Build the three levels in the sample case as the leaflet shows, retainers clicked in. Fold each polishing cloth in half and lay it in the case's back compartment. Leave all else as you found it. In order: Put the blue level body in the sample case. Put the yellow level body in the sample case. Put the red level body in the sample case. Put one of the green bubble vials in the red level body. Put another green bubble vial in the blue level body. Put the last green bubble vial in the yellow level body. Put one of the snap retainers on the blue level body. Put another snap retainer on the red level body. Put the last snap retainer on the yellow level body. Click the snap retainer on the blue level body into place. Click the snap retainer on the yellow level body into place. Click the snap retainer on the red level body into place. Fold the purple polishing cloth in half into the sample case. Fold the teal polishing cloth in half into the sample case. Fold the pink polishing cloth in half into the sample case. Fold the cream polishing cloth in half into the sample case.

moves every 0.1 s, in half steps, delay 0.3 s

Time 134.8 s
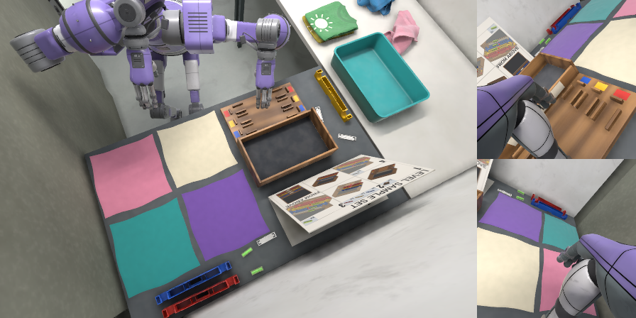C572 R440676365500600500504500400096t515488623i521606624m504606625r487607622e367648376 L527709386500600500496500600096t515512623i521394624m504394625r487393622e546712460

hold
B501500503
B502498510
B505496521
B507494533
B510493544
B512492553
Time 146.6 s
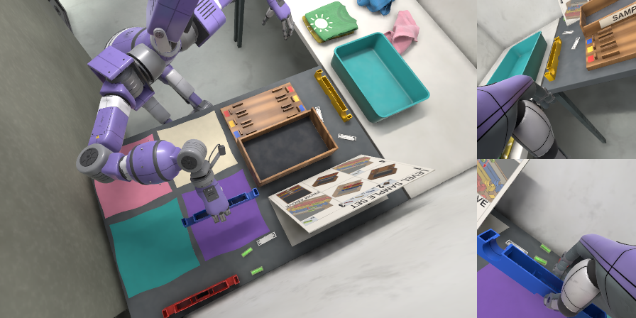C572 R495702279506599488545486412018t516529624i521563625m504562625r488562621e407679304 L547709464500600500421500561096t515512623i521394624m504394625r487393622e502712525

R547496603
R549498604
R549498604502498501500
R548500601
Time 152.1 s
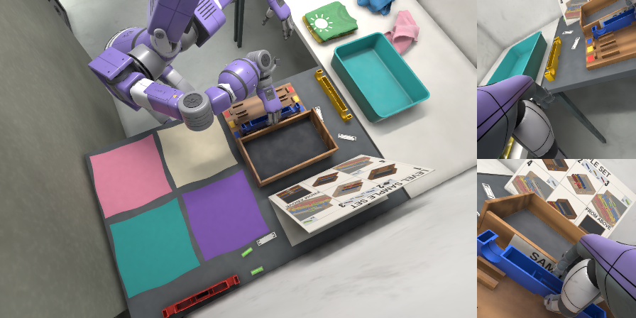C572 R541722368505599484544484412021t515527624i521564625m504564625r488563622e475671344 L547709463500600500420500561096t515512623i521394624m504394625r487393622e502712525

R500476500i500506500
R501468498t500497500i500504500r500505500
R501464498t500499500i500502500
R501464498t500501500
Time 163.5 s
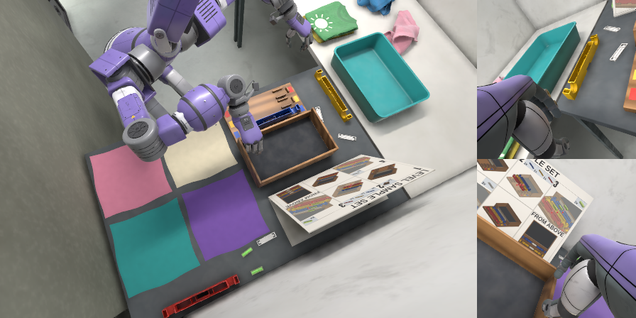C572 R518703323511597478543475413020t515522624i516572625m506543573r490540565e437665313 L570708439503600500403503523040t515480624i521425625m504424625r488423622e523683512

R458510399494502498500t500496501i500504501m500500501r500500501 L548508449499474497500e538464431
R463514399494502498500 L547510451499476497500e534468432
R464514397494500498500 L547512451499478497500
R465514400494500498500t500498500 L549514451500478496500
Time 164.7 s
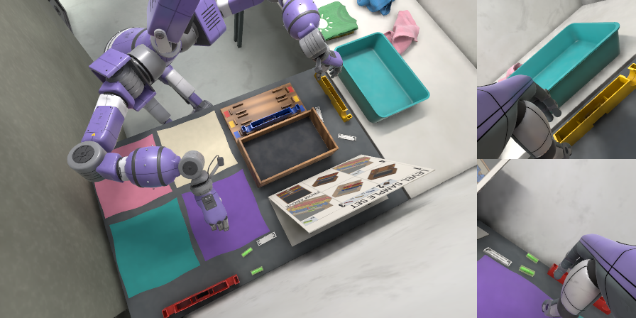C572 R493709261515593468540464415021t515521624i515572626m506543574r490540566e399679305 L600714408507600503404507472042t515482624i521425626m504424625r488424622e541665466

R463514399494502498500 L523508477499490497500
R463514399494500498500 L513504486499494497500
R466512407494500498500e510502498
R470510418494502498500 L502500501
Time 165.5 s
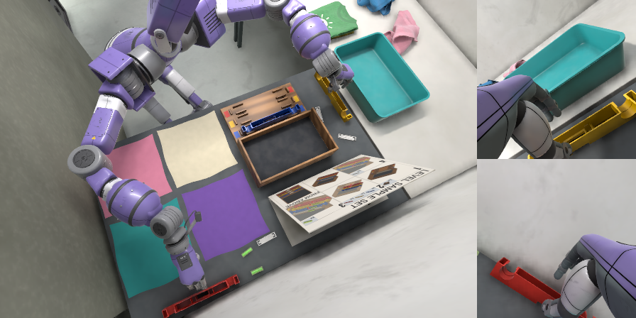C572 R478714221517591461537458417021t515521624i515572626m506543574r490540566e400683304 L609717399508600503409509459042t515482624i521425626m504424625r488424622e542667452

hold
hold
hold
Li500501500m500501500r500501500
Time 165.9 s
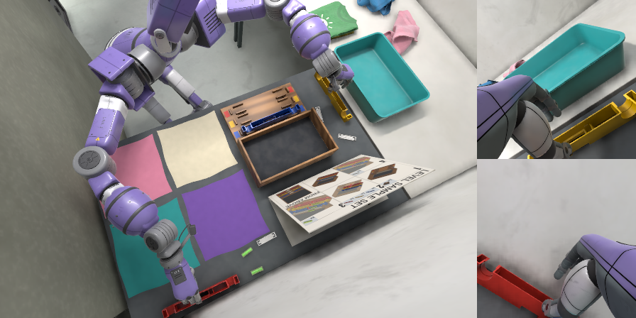C572 R476715215518590460537456418021t515521624i515572626m506543574r490540566e402683304 L609717399508600503409509459042t515482624i521425626m504424625r488424622e542667452

L502506501502502501500t500496500i500503500r500503500
L503516499502504501500t501478495i500513497m500506498
L504526500500506500500t500497500i500503500m500501500
L504532500t501481495i500511497m500507498
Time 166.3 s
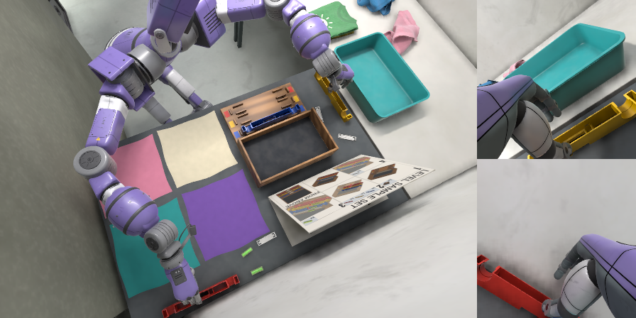C572 R476715215518590460537456418021t515521624i515572626m506543574r490540566e402683304 L609717399508600503409509459041t515481624i521426626m504425625r488425622e542667452

L504534502500504500500t499510502i500494501m500499501
L500532500
L500522500t499513503
L500516500t500507502
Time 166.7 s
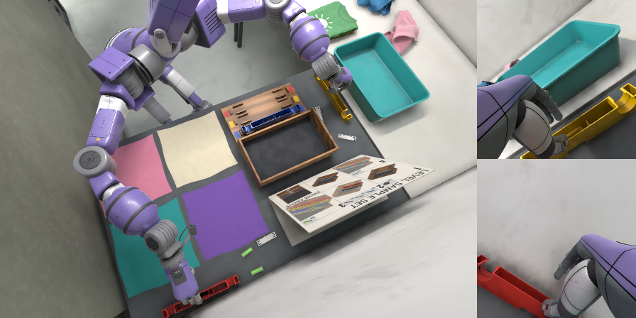C572 R476715215518590460537456418021t515521624i515572626m506543574r490540566e402683304 L610723399508600503408509462018t516466621i521435624m504430624r488427622e543670452

L500508500
Lt500501500
hold
hold
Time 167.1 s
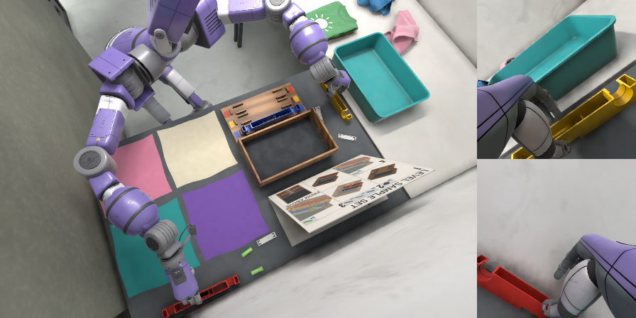C572 R476715215518590460537456418021t515521624i515572626m506543574r490540566e402683304 L610727399508600504408509463037t515480625i521428625m504427625r488427622e543671453

Lt500496500i500502500m500503500r500503500
Lt500494500i500504500m500505500r500505500
Lr500505500
Lt500495500i500504500m500505500r500505500
Lt500496500i500504500m500505500r500505500
Lt500496500m500505500r500505500
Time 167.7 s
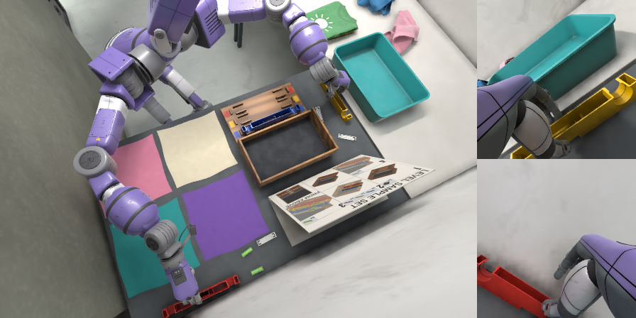C572 R476715215518590460537456418021t515521624i515572626m506543574r490540566e402683304 L610727399508600503408509463030t515476625i521430625m504431625r488430622e543671453

Lt500495500i500504500m500505500r500505500
Lt500500499i500504500m500501500r500505500
Lt500500499i500504500r500501500
Lt501490498i500502500m500503499r500502499
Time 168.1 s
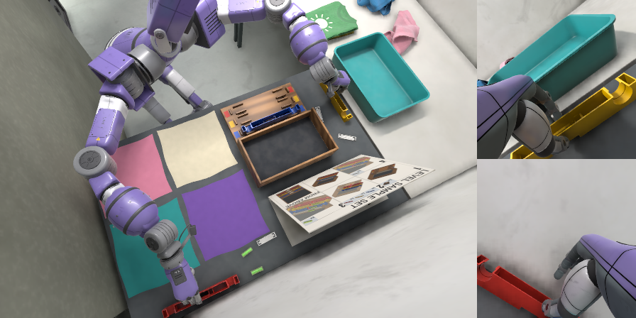C572 R476715215518590460537456418021t515521624i515572626m506543574r490540566e402683304 L610727399508600503408509463022t515472625i521434625m504435625r488435622e543671453

Lt501480495i500505498m500505498r500502499
Lt502474492i499509496m500507497r500503499
Lt502477492i499511496
Li499512496m500508497
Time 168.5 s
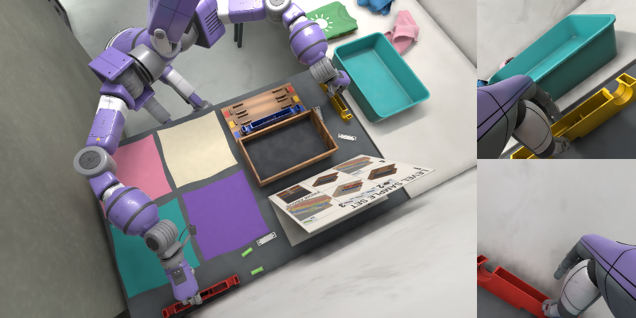C572 R476715215518590460537456418021t515521624i515572626m506543574r490540566e402683304 L610727399508600503408509463021t515472624i521436626m504437625r487438622e543671453

Lt501479493
Lt500479493
hold
L500498500
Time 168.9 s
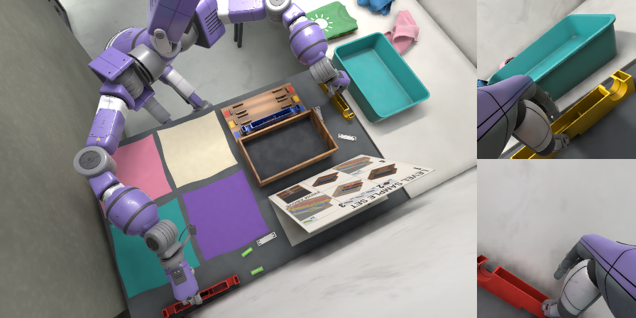C572 R476715215518590460537456418021t515521624i515572626m506543574r490540566e402683304 L610727399508600504408509463018t516469624i520435625m503437625r487439622e543671453

L500482500
L497462501
L496436500
L491420501500502500500e492474509
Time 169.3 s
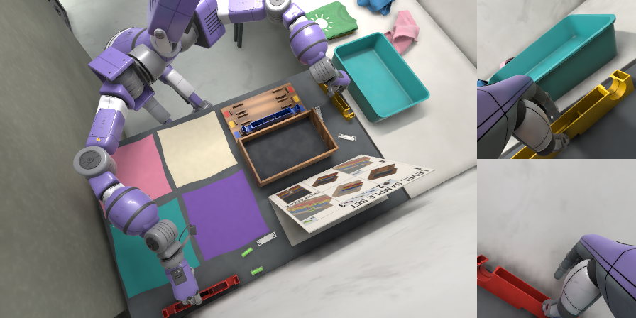C572 R476715215518590460537456418021t515521624i515572626m506543574r490540566e402683304 L610726399508600504408509463018t516470624i520435625m503437625r487439621e543671453

L475424498500514500500t499479493e491470527
L460444496500526500500e491474546
L450464494498536499500
L447482491498540499500
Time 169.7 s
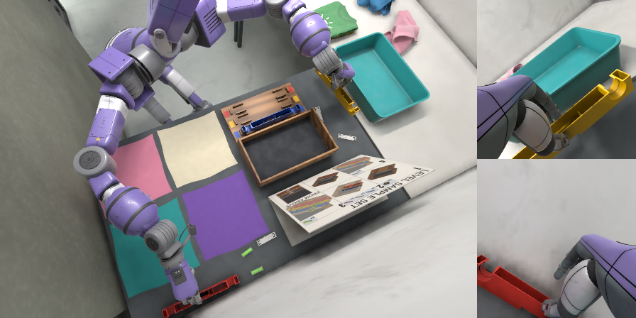C572 R476715215518590460537456418021t515521624i515572626m506543574r490540566e402683304 L608713399508600503407509464018t516470624i520435625m503437625r487439621e542667454

L446492490500540500500
L446492490501540498500t498479493
L447490491500538500500
L447492491498538499500
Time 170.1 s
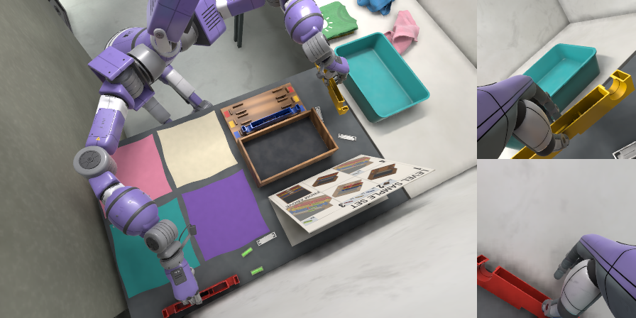C572 R476715215518590460537456418021t515521624i515572626m506543574r490540566e402683304 L598707398510600500401510489018t516470624i520435625m503437625r487439621e540663464

L447492491498540499500
L447492491500540500500
L446492488500538500500
L443498486500538500500
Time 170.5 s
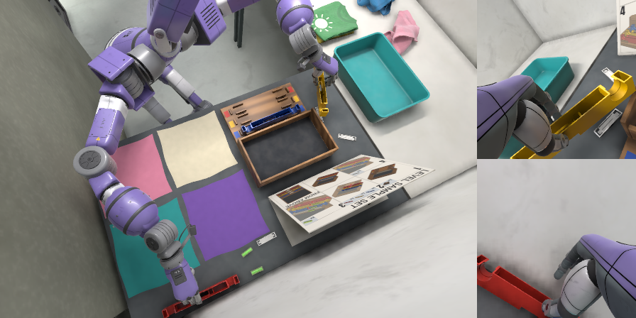C572 R476715215518590460537456418021t515521624i515572626m506543574r490540566e402683304 L586705395511599497403512520018t515470624i520435625m503437625r487438622e538663476

L438502482498540499500
L434506481498540499500e498516521
L433508478500540500500
L433510478500540500500
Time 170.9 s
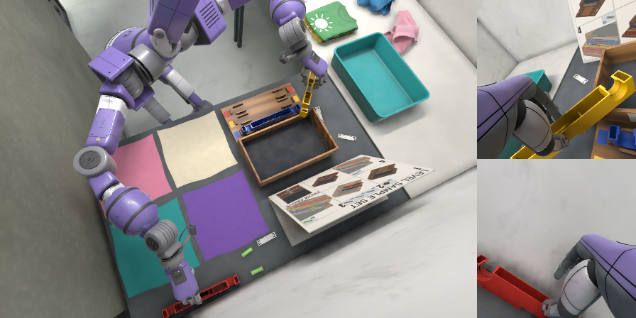C572 R476715215518590460537456418021t515521624i515572626m506543574r490540566e402683304 L574704392511599494412512547018t515470624i520435625m503437625r487438622e537664482

L432506475500540500500
L433508478500538500500
L433508478498538499500t497479492m501508497
L433510478498540499500
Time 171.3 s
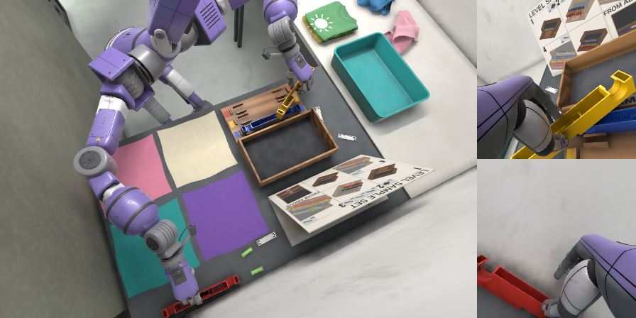C572 R476715215518590460537456418021t515521624i515572626m506543574r490540566e402683304 L560706387509599491429513570018t515470624i520435625m503437625r487438622e536666485

L434512476500538500500
L438516478500534500500e507508490
L445528481500526500500
L459538484500516500500
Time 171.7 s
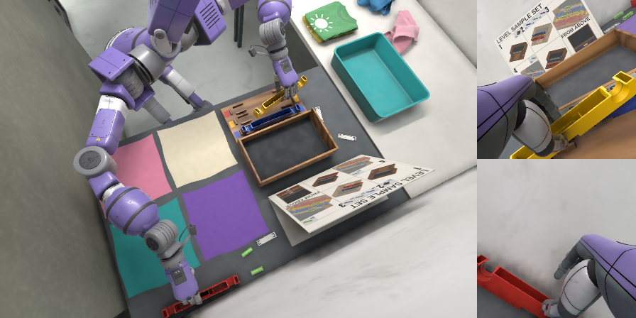C572 R476715215518590460537456418021t515521624i515572626m506543574r490540566e402683304 L546708383507599488451514586019t514470624i520436625m504437625r487438622e537666485

L474536489
L485526494499502502500t500478493i501511497r501504499
L494512498
L498504499
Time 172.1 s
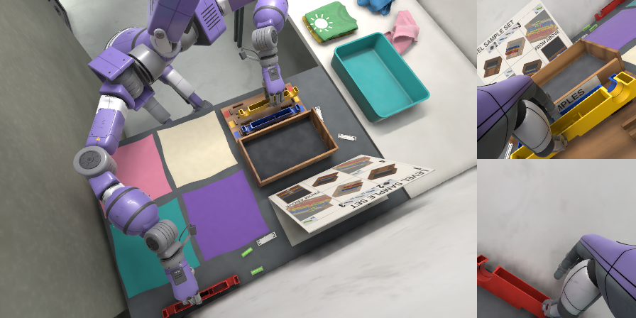C572 R476715215518590460537456418021t515521624i515572626m506543574r490540566e402683304 L537714380506599487463514592019t514470624i520436625m504437625r487438622e538668483

hold
hold
L500506500499500497500
L502512501
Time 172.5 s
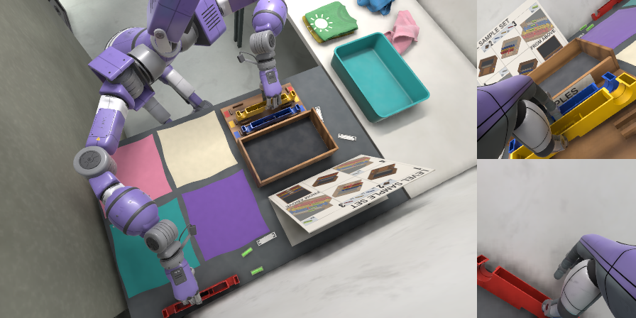C572 R476715215518590460537456418021t515521624i515572626m506543574r490540566e402683304 L536716379505599487463514592019t514471624i522437625m504437625r488438622e538669482

L501514503496500498500
L499514502496498498500
L499512502
L499510502498500499500
L500510500
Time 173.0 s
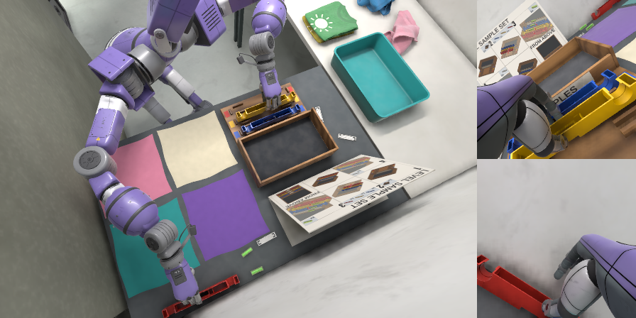C572 R476715215518590460537456418021t515521624i515572626m506543574r490540566e402683304 L536718379507599485463516591019t514471624i522437625m504437625r488438622e539670483

L500510500496500498500t501477493i499509497m501507497
L500508500
L500506500
L502506501
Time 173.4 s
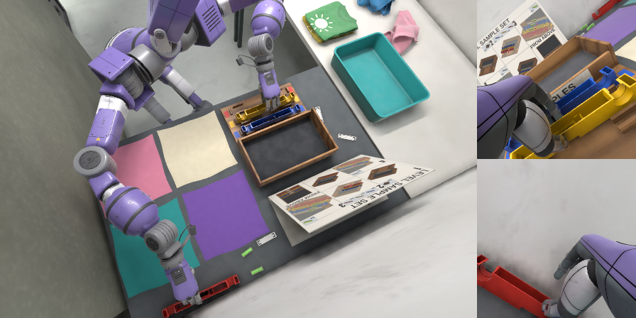C572 R476715215518590460537456418021t515521624i515572626m506543574r490540566e402683304 L536721379508598484463518591019t514471624i522437625m504437625r488438622e539671483

L502508501
hold
hold
hold
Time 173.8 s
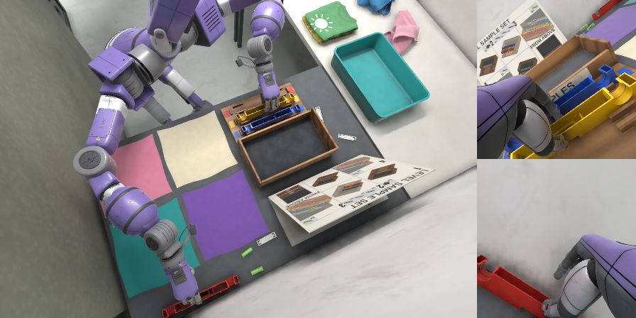C572 R476715215518590460537456418021t515521624i515572626m506543574r490540566e402683304 L536722379508598483463519591019t514471625i521437625m505437625r488438622e539672483

Lt501488497i500505499m500504499r500502499
L500498500t499500500i500501500m500501500r500501500
L500496500t500501500i500499500m500499500r500499500
L500494500t500501500i500498500m500498500r500498500
L500492500t500501500i500497500m500497500r500497500
L501490498t500502500i500497500m500497500r500497500
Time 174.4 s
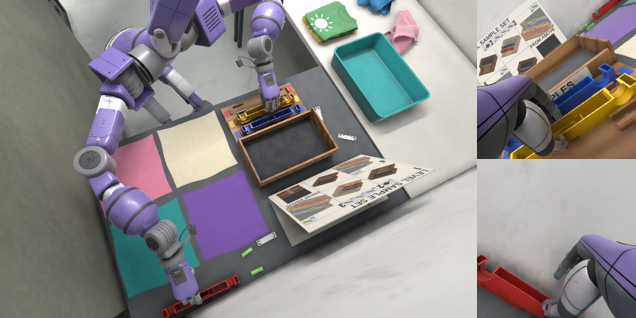C572 R476715215518590460537456418021t515521624i515572626m506543574r490540566e402683304 L536722379508598483463519591022t514473625i521436625m505437625r488437622e539672483

L501486498t500504500i500496500m500496500r500494500
L500480500t500503499
L502470501t501501499i500499500
L507464505
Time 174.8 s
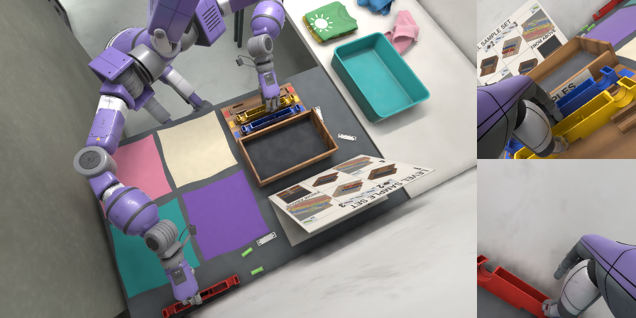C572 R476715215518590460537456418021t515521624i515572626m506543574r490540566e402683304 L536720379508598483463519591027t514475625i521432625m505433625r488433622e539671483

L522458516502498501500e492496518
L539458532502496501500
R500500500 L557468549504494502500r500501500
L568480560504492502500
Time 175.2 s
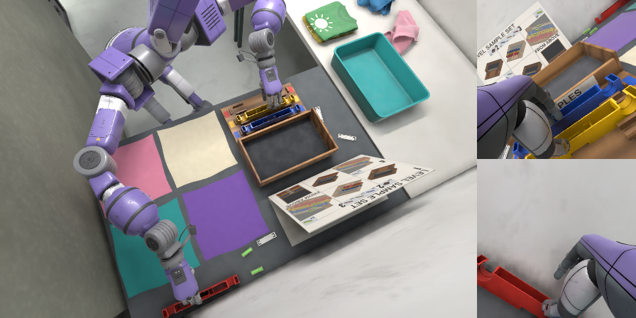C572 R476715215518590460537456418021t515521624i515572626m506543574r490540566e402683304 L538713380508598483462518591030t515476624i521431625m505431626r488430622e537669485

L573488564503490503500
L576488565503490503500i500499500
L575488565506490502500
L575488565506490502500
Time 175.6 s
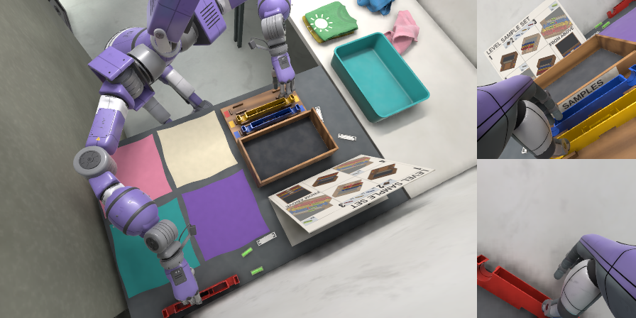C572 R476715215518590460537456418021t515521624i515572626m506543574r490540566e402683304 L551708392507599486457516589030t515476624i521431625m505431626r488430622e534672495

L573488564504490502500
L575488565504490502500e492520518
L571490563504490502500
L567492557504492502500
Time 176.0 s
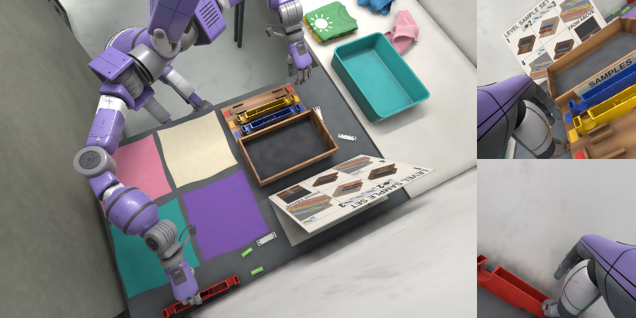C572 R476715215518590460537456418021t515521624i515572626m506543574r490540566e402683304 L566705405506599489451513586030t515476624i521430625m505431626r488431622e530676502

L557490549504492502500
L544492539504494502500
L532494527
L521496518502498501500
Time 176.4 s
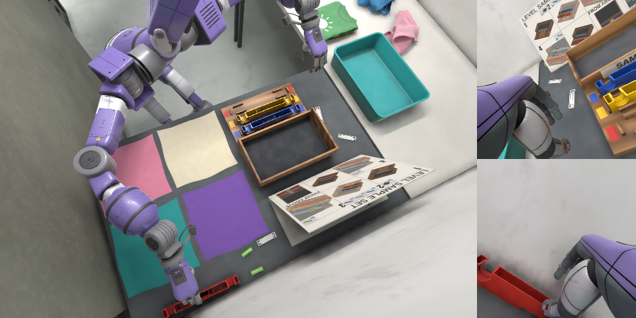C572 R476715215518590460537456418021t515521624i515572626m506543574r490540566e402683304 L579703416505599491446510584030t515476624i521430625m505431626r488431622e529678504

L511498509
hold
hold
hold
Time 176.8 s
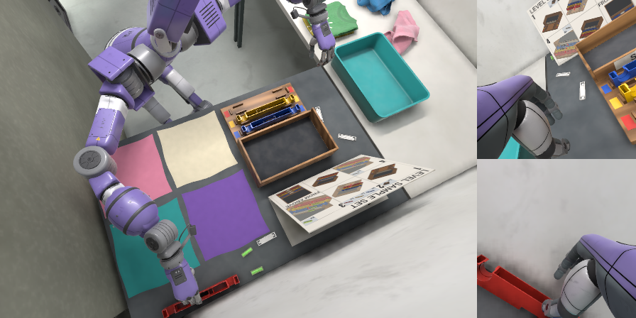C572 R476715215518590460537456418021t515521624i515572626m506543574r490540566e402683304 L585702421504600493444509582030t515476624i521430625m505431626r488431622e529678504

R502504496502500501500t500502500i500496499
R503508493504500502500t500509499i501490498m500500499r500500499
R505512489506502502500t500503500i500496500m500500501r499500500
R507514488507502503500t500510498i501491498m500500499r500500498
R509518484509502504500t500497501i500504501m500501501r500500501
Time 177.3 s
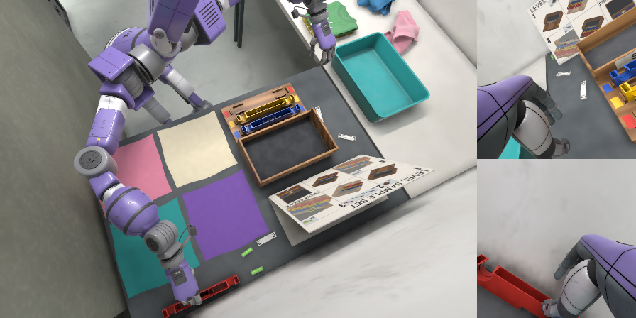C572 R476716214518590461537457418017t515523624i515569625m506543574r490540566e403683304 L585702422505600493444508582030t515476624i521430625m505431626r488431622e529677504

R509522484509502504500
R508524486507502503500
R505524489506500502500t500497500i499503500
R502526494
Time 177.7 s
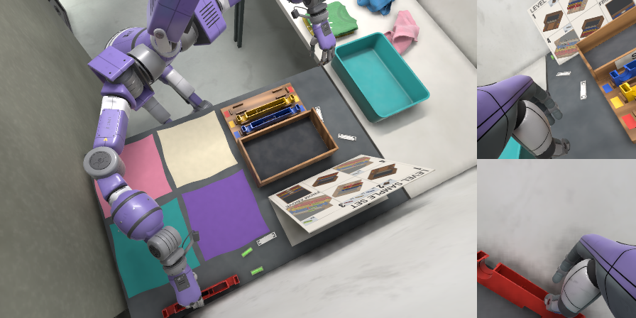C572 R478719211515593466537463415014t515526624i516568625m506544574r490540566e411684303 L585702422505600493444508582030t515476624i521430625m505431626r488431622e529677504

R501526498
R500526500
R501522498
R500516500
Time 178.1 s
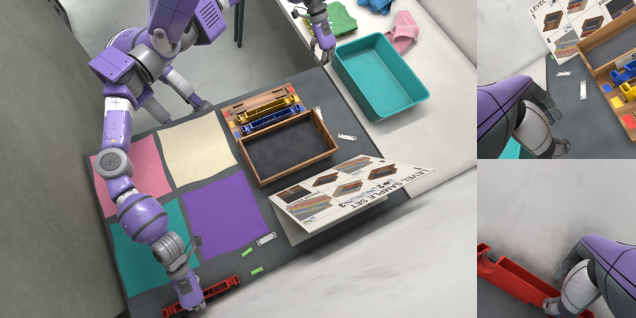C572 R479725210514594469537466414019t515523624i515570625m506544574r490540566e414686303 L585702422505600493444508582030t515476624i521430625m505431626r488431622e529677504

R500512500
hold
hold
hold
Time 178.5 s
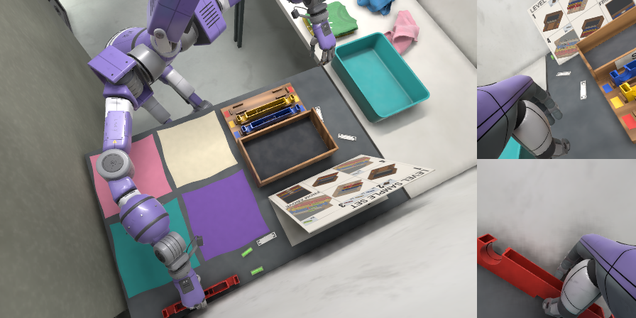C572 R479728210514594469537466414019t515523624i515570625m506544574r490540566e415687303 L585702422505600493444508582030t515476624i521430625m505431626r488431622e529678504

Rt500505500i500496500
hold
Rt500505500i500496500
Rt500504500i500496500
Rt500504500i500495500
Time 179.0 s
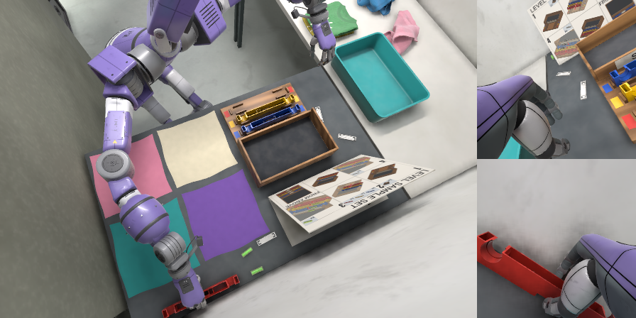C572 R479729210514594469537466414015t515526624i515568625m506544574r490540566e415688303 L585702422505600493444508582030t515476624i521430625m505431626r488431622e529678504

Rt500500499i500499500
Rt501509497i502491497m500500499r500500498
Rt502518494i503482494m500500497r500500497
Rt503525492i504476491
Rt502524492i503478492m500500497r500500497
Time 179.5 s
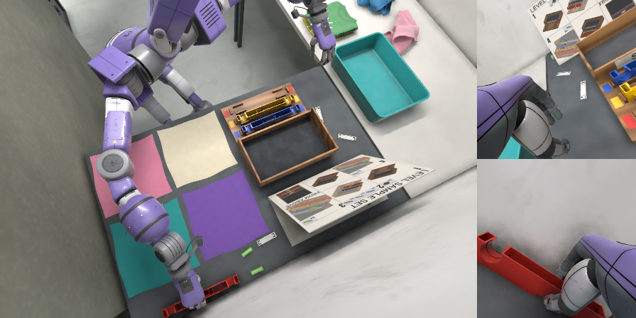C572 R479729210514594469537466414012t515528624i515567626m506544574r490540566e415688303 L585702422505600493444508582030t515476624i521430625m505431626r488431622e529678504

Ri503478492m500500497r500500497
Rm500500497
Rm500500497r500500497
Rm500500497
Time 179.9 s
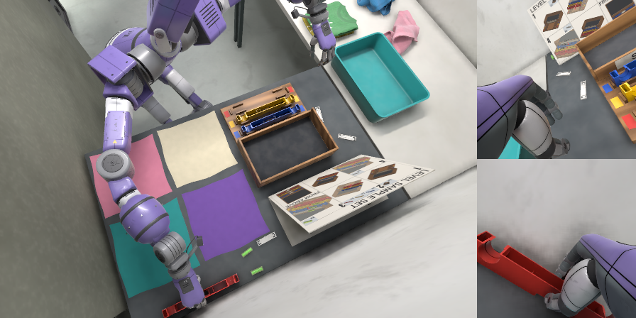C572 R479729210514594469537466414009t515531624i516564625m506544571r490540563e415688303 L585702422505600493444508582030t515476624i521430625m505431626r488431622e529677504

hold
R500498500t503524491m500500497r500501497
R499492502
R498482504m500500497
R497474507m500501498r500501499
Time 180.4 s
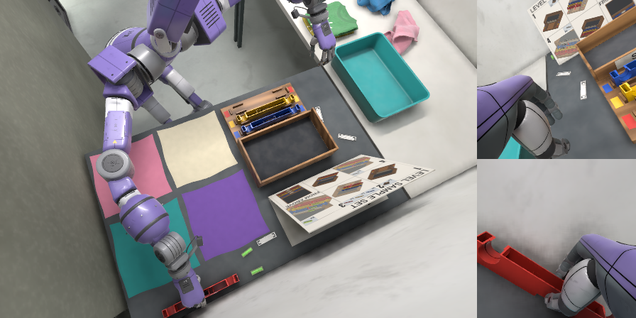C572 R479729210514594469537466414009t515530624i516564625m506544566r490541559e415688303 L585702422505600493444508582030t515476624i521430625m505431626r488431622e529678504

R497468512
R496464515
R495464517
R495466517
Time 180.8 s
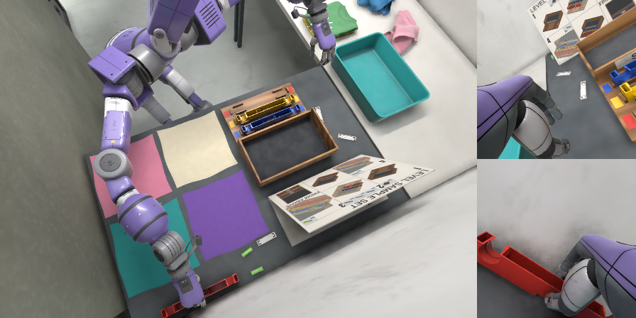C572 R478725211514594469537466414009t515531624i516564625m506545563r490542557e412685303 L585702422504600493444508582030t515476624i521430625m505431626r488431622e529678504

R494472513
R497476512
R497484507
hold
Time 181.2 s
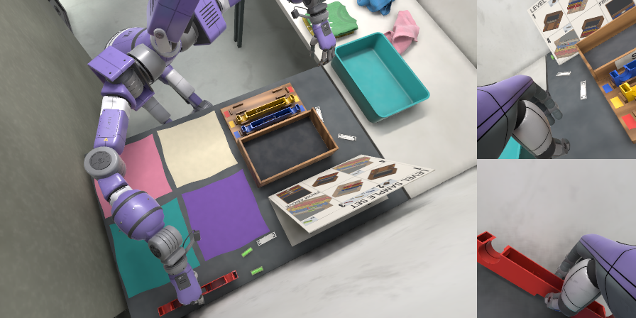C572 R477718214514594469537466414009t515531624i516564625m506545563r490542556e408683303 L585702422504600493444508582030t515476624i521430625m505431626r488431622e529677504

R499498502
hold
R500500500
R501498507502500501500
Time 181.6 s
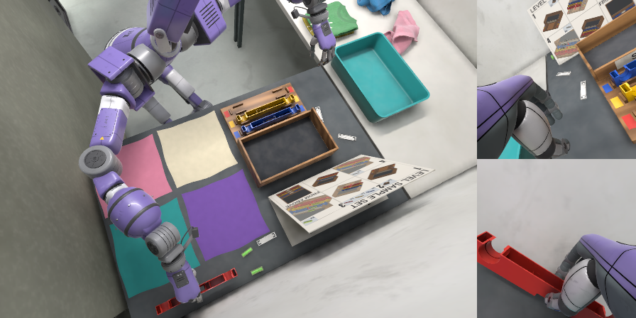C572 R477715216514594469537466414009t515531624i516564625m506545563r490542556e406682304 L585702422504600493444508582030t515476624i521430625m505431626r488431622e529678504

R504492521504500502500
R507484540506500502500
R510478559507500503500
R512472573509498504500e473480506
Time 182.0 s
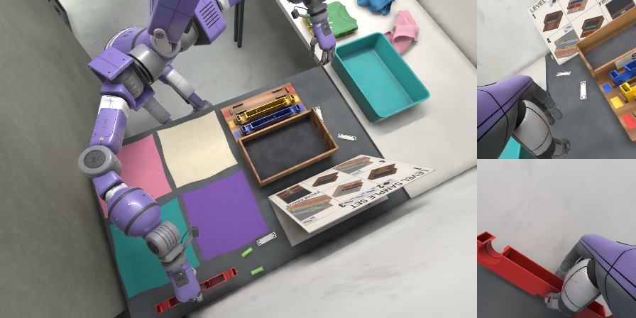C572 R477714217514594470537467413009t515531624i516564625m506545563r490542556e405681304 L585702422504600493444508582030t515476624i521430625m505431626r488431622e529678504

R515468582511498505500e475478507
R519472589512498503500e480478507
R524480591510498502500e488488503
R530486591e496500500
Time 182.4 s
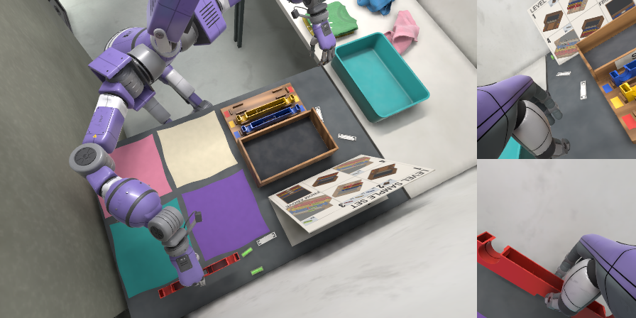C572 R479709232511596475539473412009t515531624i516564625m506545563r490542556e400678305 L585702422505600493444508582030t515476624i521430625m505431626r488431622e529677504

R533492590e503502499
R537496592
R539496591
R537498590
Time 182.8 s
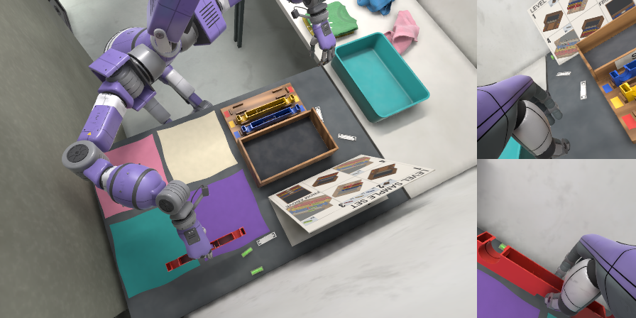C572 R484706248511597479540476411009t515531624i516564625m506545563r490542556e398677305 L585702422504600493444508582030t515476624i521430625m505431626r488431622e529678504

R539498591
R539498591
R539498591
R537498590
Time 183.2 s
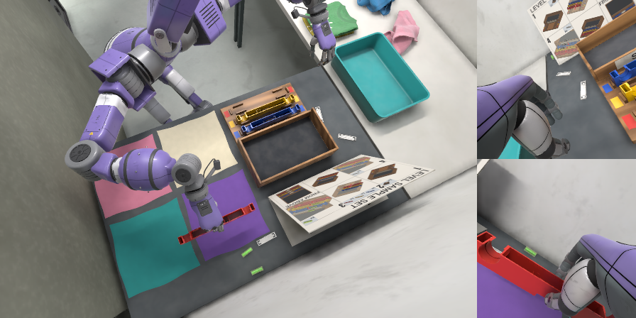C572 R492705267511597479540476411009t515531624i516564625m506545563r490542556e401676305 L585702422505600493444508582030t515476624i521430625m505431626r488431622e529678504

R537496590e551476507
R537496590e553472509
R537496590
R537498590
